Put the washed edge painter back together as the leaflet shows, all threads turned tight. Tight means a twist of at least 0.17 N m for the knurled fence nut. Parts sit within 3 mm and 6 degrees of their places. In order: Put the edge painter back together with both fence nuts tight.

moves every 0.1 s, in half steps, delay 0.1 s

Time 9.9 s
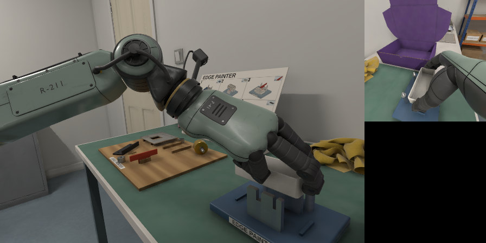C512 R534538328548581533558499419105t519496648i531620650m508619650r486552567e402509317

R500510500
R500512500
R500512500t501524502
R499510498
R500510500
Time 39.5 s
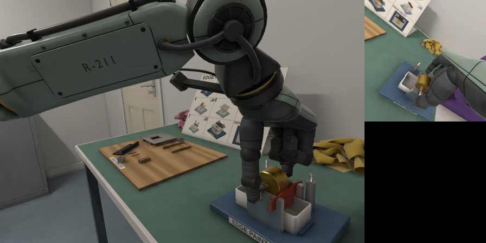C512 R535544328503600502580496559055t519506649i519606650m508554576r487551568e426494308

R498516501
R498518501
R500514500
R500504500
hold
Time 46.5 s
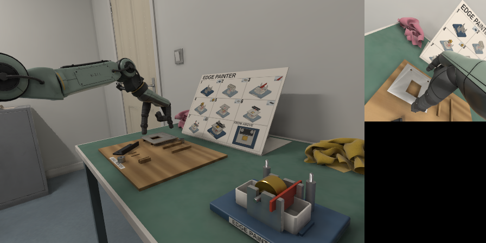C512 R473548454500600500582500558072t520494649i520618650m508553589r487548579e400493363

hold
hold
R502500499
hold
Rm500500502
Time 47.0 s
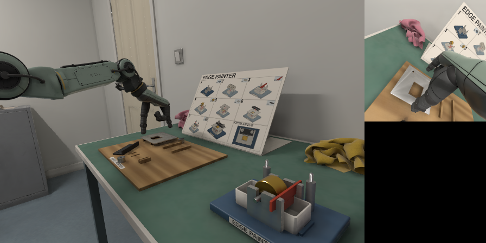C512 R472547456500600500582500558072t520494649i520618650m508553589r487548579e400493364

Rt500498500i503502500m499501514
Rt500496499i507505499m498511537
Rt500494499i508507499m499545554
Rt500495499i508506499m501569544
Rt500496499m502560521
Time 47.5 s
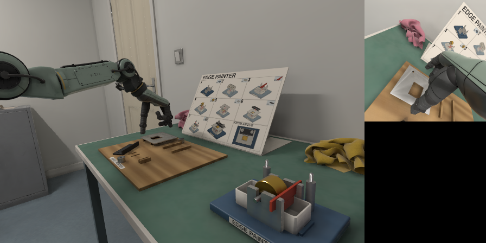C512 R472547456500600500582500558093t520489648i527624649m506578640r487548579e400493364

Rm501528502
Rm500510499
hold
hold
Rt500502501i500498501m500499500
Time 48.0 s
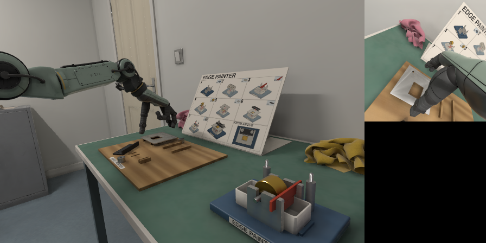C512 R472547456500600500582500558115t520487647i531626649m508625650r487548579e400493364

hold
hold
hold
R500514500t500499500i500501500m500501500
R500528500t500498499i500502499m500502500
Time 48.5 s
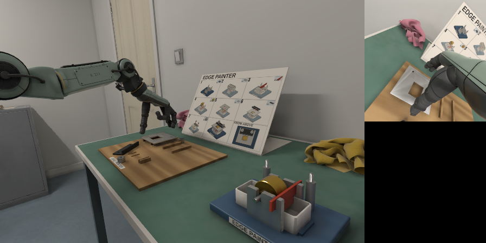C512 R472548456500600500582499558115t520489648i531624650m508624650r487548579e400493364

R499534498
R500534500
R500528500
R500518500i500504499
R500510500
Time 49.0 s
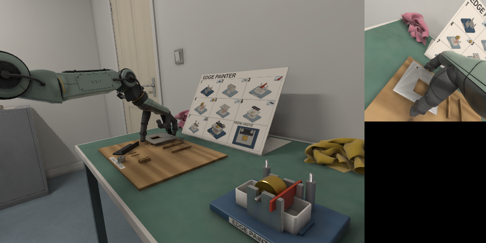C512 R472556456500600500582500558115t520487647i530621650m508626650r487548579e400493365

hold
hold
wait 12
Rt500509501i500497500m500497500
Rt500511501i500494500m500493500
Rt500510501i500492500m500490500
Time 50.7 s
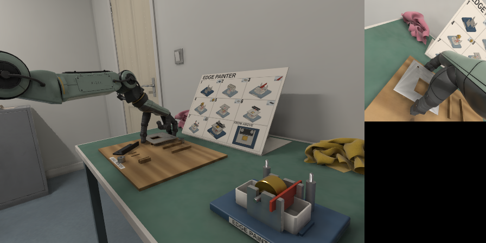C512 R472557456500600500582500558112t520491648i530621651m508624650r487548579e400493365

Rt500504501i500502499m501500500
Rt500508502i500500501m500500501r500500499
Rt500513502i500497502m500497501r500500497
Rt500514502i500492503m500493501r500500496
hold
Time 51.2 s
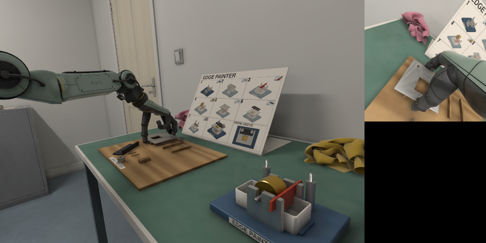C512 R472557456501600500582499558106t520497649i531623650m508622650r487548577e400493365

Rr500500497
R499502498499500502500r500500497
Rr500500497
Ri499493502r500501497
Rr500501497
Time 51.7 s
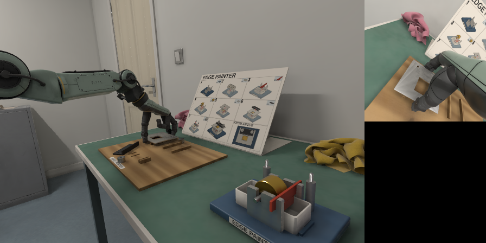C512 R472557456500600500582500558106t520496649i531621650m508621650r487548572e400492365

R500494500
R500476500t501514502r500501497
R504458493
R512444476
R522444454r500502499
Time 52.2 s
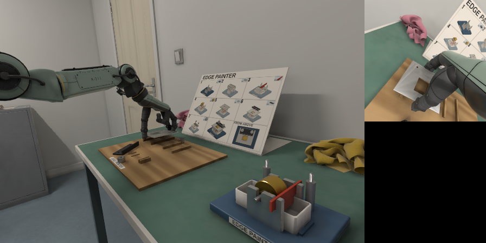C512 R473551454500600500582500558106t520496649i530621651m508621650r487550568e400493364

R535450434
R545460418
R550466413
R550472413501502502500
R552474411
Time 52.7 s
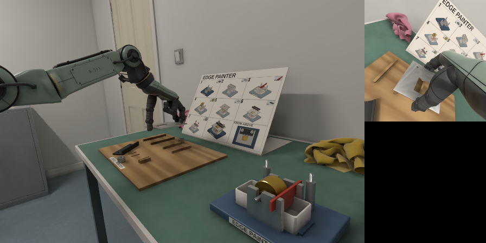C512 R483539434500600501582500557106t520496649i530621651m508621650r487552567e402499353

R552478411
R552482411
R551486409
R551486409
R552486411
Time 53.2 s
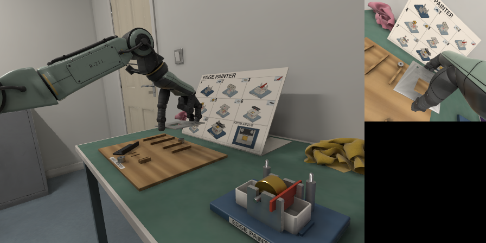C512 R497534409499600501582500557106t520496649i530621651m508621650r487552567e406501342

R550490411
R551492409
R551494409
R549496409
R549500407498498499500
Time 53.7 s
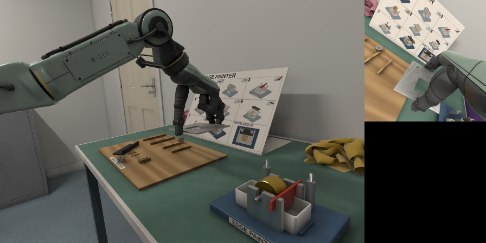C512 R510532383499600501582500557106t520496649i530621651m508621650r487552567e412501332

R549502407
R549504409
R549506409
R549508407
R547510408
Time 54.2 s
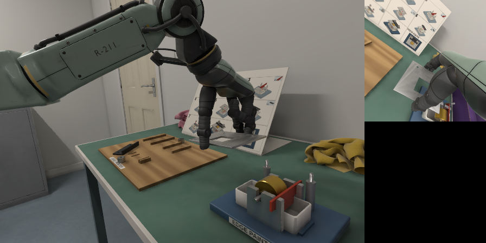C512 R524534357499600500581501558106t520496649i530621651m508621650r487552567e420498322

R547512410501500498500
R542514415
R536514428
R526512445
R518508462
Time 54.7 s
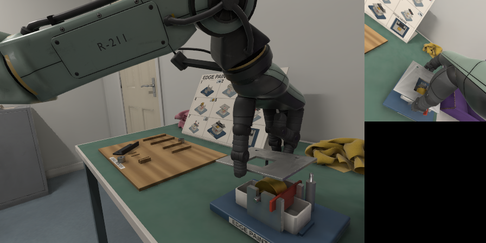C512 R535538334500600501581500558106t520496649i530621651m508621650r487552567e428493311

R510504476t502513501i500492502m499494500
R506500490
hold
hold
R498500501
